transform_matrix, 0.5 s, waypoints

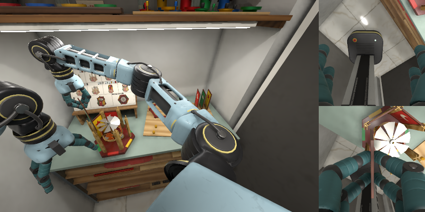R 589 -244 1146, 4 -4 -100, -28 -96 3, 0, tips 19 -6 130, 19 7 130, -19 7 131, -19 -6 131. L 403 -80 1114, 0 0 -100, 0 -100 0, 112, tips 19 66 131, 19 -66 131, -19 -66 131, -19 66 131. Base. Head -60 39. Camera 98 -75 1457, 39 -67 -63, -86 -50 0
right matrix: 0.958 -0.282 0.044 0.589 -0.280 -0.959 -0.042 -0.244 0.054 0.028 -0.998 1.146; gripper: 0.000; thumb: 0.019 -0.006 0.130; index: 0.019 0.007 0.130; middle: -0.019 0.007 0.131; ring: -0.019 -0.006 0.131
left matrix: 1.000 0.000 -0.002 0.403 0.000 -1.000 0.002 -0.080 -0.002 -0.002 -1.000 1.114; gripper: 0.112; thumb: 0.019 0.066 0.131; index: 0.019 -0.066 0.131; middle: -0.019 -0.066 0.131; ring: -0.019 0.066 0.131
base: 0.000 0.000 0.000
head: -1.044 0.684

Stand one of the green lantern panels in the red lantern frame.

right matrix: 0.944 -0.324 0.060 0.595 -0.322 -0.946 -0.041 -0.230 0.070 0.020 -0.997 1.036; thumb: 0.019 0.015 0.117; index: 0.019 -0.029 0.102; middle: -0.019 -0.031 0.100; ring: -0.019 0.031 0.103
left matrix: 1.000 0.000 -0.001 0.403 0.000 -1.000 0.003 -0.080 -0.001 -0.003 -1.000 1.114
head: -1.041 0.685
